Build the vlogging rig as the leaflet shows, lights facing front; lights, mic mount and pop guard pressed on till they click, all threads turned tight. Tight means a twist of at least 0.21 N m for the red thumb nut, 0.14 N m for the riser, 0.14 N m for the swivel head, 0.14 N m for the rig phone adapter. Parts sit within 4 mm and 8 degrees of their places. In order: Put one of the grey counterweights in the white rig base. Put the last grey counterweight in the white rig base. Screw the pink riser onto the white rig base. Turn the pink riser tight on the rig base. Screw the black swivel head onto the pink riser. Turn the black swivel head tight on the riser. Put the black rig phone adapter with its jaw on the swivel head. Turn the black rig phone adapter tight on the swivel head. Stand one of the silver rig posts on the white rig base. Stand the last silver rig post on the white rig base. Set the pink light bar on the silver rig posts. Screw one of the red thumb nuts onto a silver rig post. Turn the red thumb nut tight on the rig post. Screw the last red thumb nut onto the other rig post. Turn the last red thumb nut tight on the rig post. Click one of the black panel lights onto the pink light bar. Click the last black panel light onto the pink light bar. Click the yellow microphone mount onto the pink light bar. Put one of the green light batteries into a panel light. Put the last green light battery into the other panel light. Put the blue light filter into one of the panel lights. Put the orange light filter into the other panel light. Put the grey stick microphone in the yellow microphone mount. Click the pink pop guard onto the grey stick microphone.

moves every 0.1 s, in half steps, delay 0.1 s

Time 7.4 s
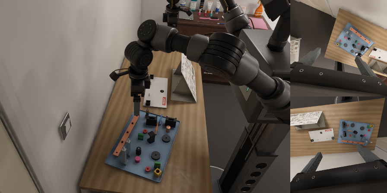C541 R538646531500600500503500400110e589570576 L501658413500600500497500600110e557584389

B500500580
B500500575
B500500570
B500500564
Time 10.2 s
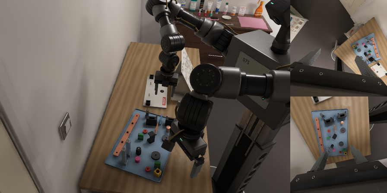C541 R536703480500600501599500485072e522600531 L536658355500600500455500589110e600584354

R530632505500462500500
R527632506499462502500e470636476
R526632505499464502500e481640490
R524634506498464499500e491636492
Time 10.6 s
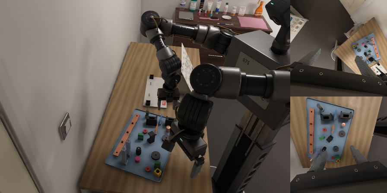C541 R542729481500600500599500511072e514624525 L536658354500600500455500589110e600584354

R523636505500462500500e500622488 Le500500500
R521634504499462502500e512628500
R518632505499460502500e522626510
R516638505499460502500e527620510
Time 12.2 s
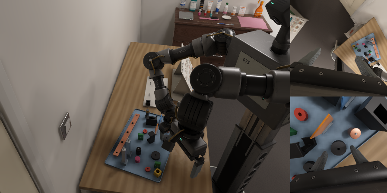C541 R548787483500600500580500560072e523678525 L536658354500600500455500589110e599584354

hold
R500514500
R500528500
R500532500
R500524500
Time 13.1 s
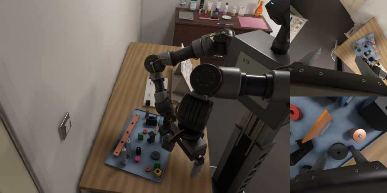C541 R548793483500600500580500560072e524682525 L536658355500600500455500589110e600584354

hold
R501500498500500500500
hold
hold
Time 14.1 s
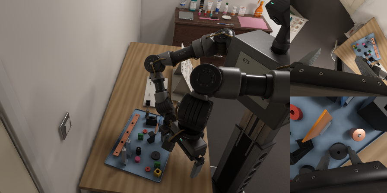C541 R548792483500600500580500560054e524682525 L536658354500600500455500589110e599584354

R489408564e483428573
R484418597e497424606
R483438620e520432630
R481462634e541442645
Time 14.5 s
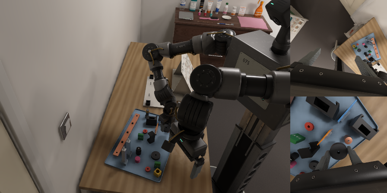C541 R546775493500600500580500560054e521669538 L536659354500600500455500589110e600584354

R481474638e563452649
R479480637e581458646
R482484637e585454630
R481490638
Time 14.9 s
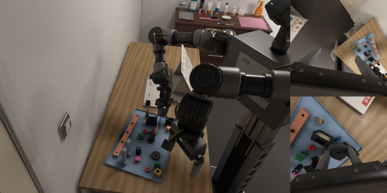C541 R542769519500600500580500560054e532659567 L536658355500600500455500589110e600584354

R479494637
R479496637
R478500639
R480502640
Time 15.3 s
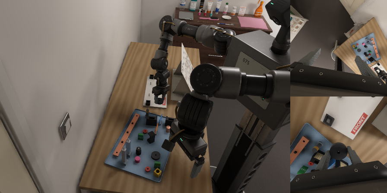C541 R538768547500600500580500560054e548651586 L536658355500600500455500589110e600584354

R479504637
R480508635
R480510635
R481514638
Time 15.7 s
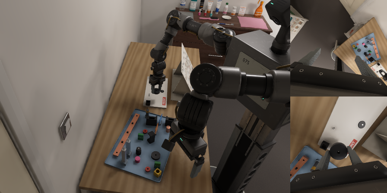C541 R534770574500600500580500560054e559646593 L536658355500600500455500589110e600584354

R480516635
R480520635
R481524627
R486530601
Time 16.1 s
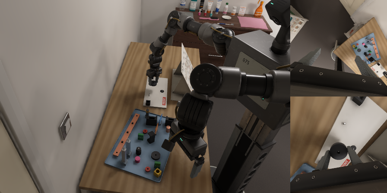C541 R530773600500600499580500560054e559647593 L536658355500600500455500589110e600584354

R490534570
R494532542
R496526524
R498516511
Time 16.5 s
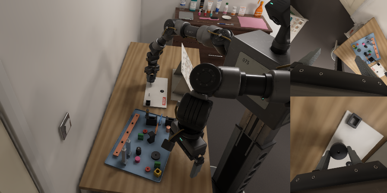C541 R528780616500600500580500560054e554657589 L536658355500600500455500589110e600584354

R501510503
hold
hold
hold
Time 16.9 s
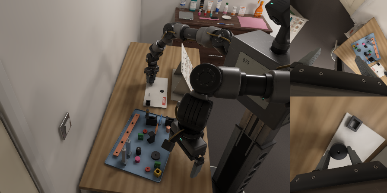C541 R528783618500600500580500560054e554661587 L536658355500600500455500589110e600584354

hold
hold
hold
R501496498
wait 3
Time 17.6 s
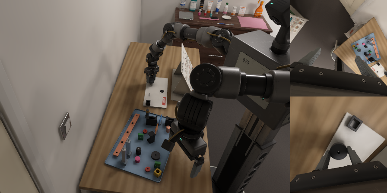C541 R528782618500600500580500560054e554660588 L536658355500600500455500589110e600584354

hold
R501500498
R501504498
R500508500
R500510500
R500510500
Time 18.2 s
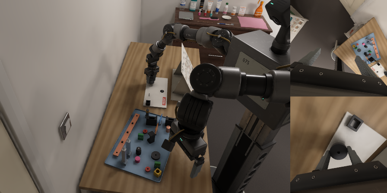C541 R528784618500600500580500560054e554662587 L536658355500600500455500589110e600584354

R501510498
R500508500
R500510500
R501510498
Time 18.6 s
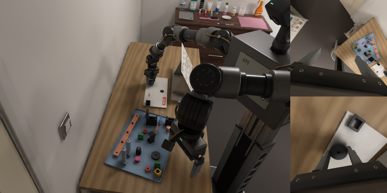C541 R528786618500600500580500560054e553664586 L536658355500600500455500589110e600584354

R501510498
R500508500
R500510500
R500510500
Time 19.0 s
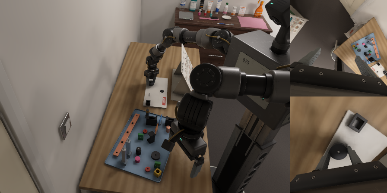C541 R528788618500600500580500560054e553667585 L536658355500600500455500589110e600584354

R501508498500500500513
R501504498
hold
hold
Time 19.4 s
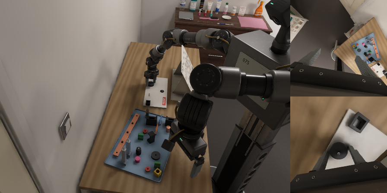C541 R528790617500600500580500560067e554670584 L536658355500600500455500589110e600584354

hold
hold
R499474497
R500450486
R502436446
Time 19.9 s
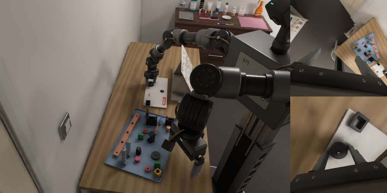C541 R528789617500600500580500560067e553668584 L536658355500600500455500589110e600584354

R504442402
R503450372
R502458362
R501468360
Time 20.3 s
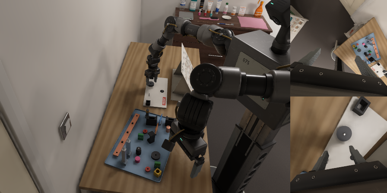C541 R528777602500600500580500560067e556651591 L536658355500600500455500589110e599584354

R501474360498500499503
R501480360
R502482358
R501482357
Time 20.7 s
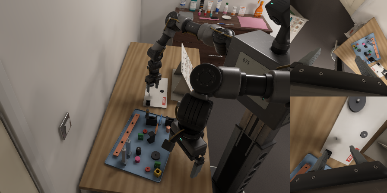C541 R528772575500600500580500560070e555648591 L536658355500600500455500589110e599584354

R501484360
R501488360
R501490360500500500503
R502492358
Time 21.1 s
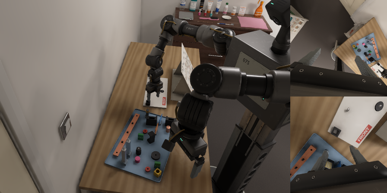C541 R529769547500600500580500560070e547653584 L536658355500600500455500589110e600584354

R502494358
R502496358
R501498357
R502500358
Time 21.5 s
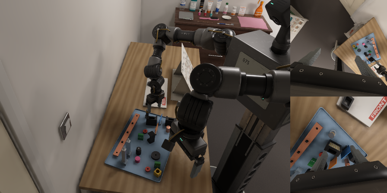C541 R529767520499600500580501560073e534660569 L536658355500600500455500589110e600584354

R502504358e441534371
R502506358e450530364
R501510360e461530362
R503516361e474532361
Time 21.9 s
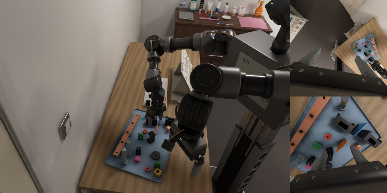C541 R529768492500600500580500560073e523667544 L536658355500600500455500589110e600584354

R503524361
R503536368
R502546377
R502556410
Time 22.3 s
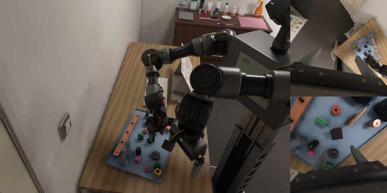C541 R530773465500600500580500560073e520674517 L536658354500600500455500589110e599584354

R502558446
R499552476
R500540488
R499524494
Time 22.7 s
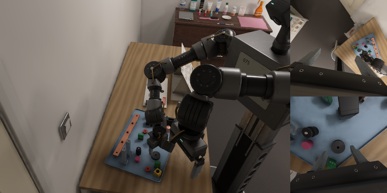C541 R530784451500600500580500560073e524682503 L536658354500600500455500589110e599584354

R501514498
hold
hold
hold
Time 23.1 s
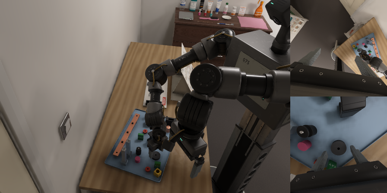C541 R530787451500600500580500560073e525684502 L536658355500600500455500589110e599584354

hold
hold
hold
R499516502
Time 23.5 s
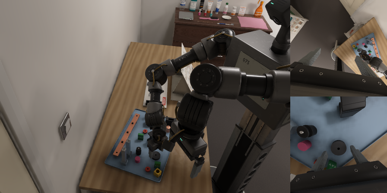C541 R530787451500600500580500560073e525684502 L536658355500600500455500589110e600584354

R498530503
R499534504
R501524503
R500512500
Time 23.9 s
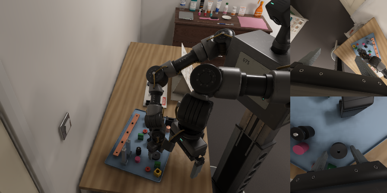C541 R530792451500600500580500560073e527686501 L536658354500600500455500589110e600584354

hold
hold
R500500500500500500470
hold
hold
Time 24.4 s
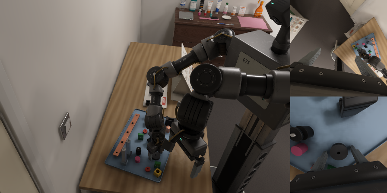C541 R530793451500600500580500560071e527687501 L536658354500600500455500589110e599584354

hold
hold
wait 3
R502474501
R502446504e478466512
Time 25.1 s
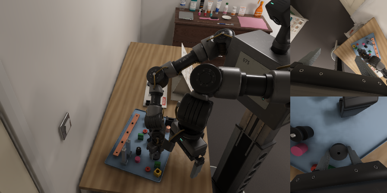C541 R530793451500600500580500560054e527687501 L536658355500600500455500589110e599584354

R498412521
R498398547
R496408583
R496432612
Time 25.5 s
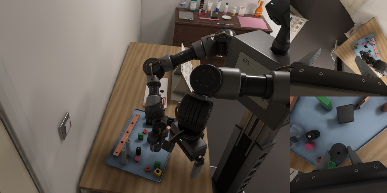C541 R530776457499600500580501560054e522679508 L536658354500600500455500589110e599584354

R494456633
R494470637e507460631
R494480640e519462632
R494486637e530464630
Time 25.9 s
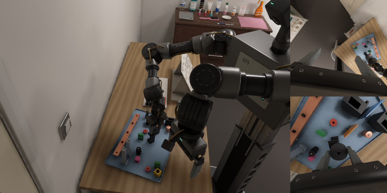C541 R528768482499600500580501560054e520670532 L536658355500600500455500589110e600584354

R496492636e541466627
R495496638
R495498638
R494502640
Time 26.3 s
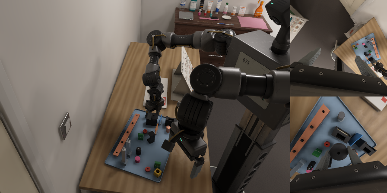C541 R527767509500600500580500560054e527663557 L536658354500600500455500589110e600584354

R494506640
R494508637
R494510637
R495512638
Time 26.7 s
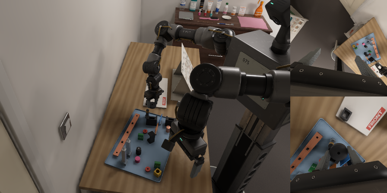C541 R526769536500600500580500560054e540657576 L536658355500600500455500589110e600584354

R495516635
R494520637
R493524634
R494526625
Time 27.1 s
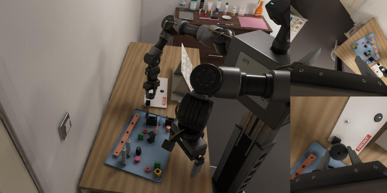C541 R524772563500600500580500560054e550652587 L536658355500600500455500589110e600584354

R497532599
R497534570
R498532539e489516488
R499526523
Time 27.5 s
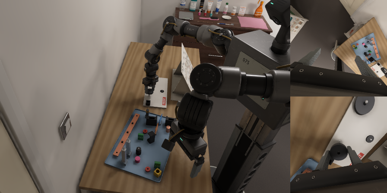C541 R524779581500600500580500560054e553654588 L536658355500600500455500589110e600584354

R499516509
R502508504
hold
R501500498
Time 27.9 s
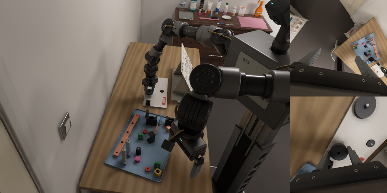C541 R524782583500600500580500560054e551656587 L536658355500600500455500589110e599584354

hold
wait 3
R500500500
R499504502
R499508502
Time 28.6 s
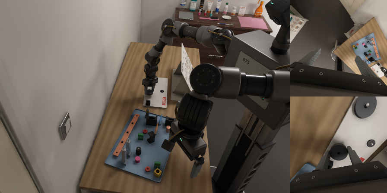C541 R523783583500600500580500560054e551656586 L536658355500600500455500589110e599584354

R502508501
R502508501
R503510499
R501510498
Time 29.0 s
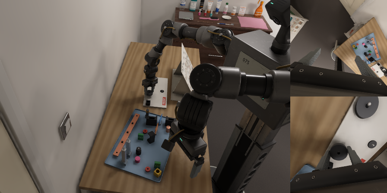C541 R523785583500600500580500560054e550658585 L536658355500600500455500589110e599584354

R501510498
R500508500
R500510500
R500510500
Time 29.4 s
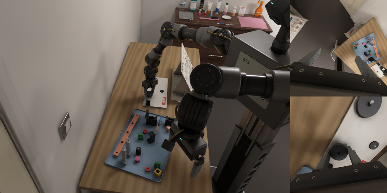C541 R523787583500600500580500560054e550660584 L536658355500600500455500589110e599584354

R501510498
R500508500
R500510500500500500513
hold
